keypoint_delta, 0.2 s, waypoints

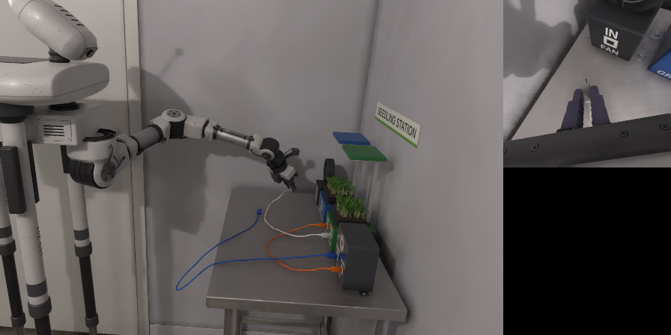R 190 549 1431, 47 79 39, 63 0 -78, 12. Camera 612, 2 32 95, 100 -5 0

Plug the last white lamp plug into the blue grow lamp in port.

R499495492535500456510500468
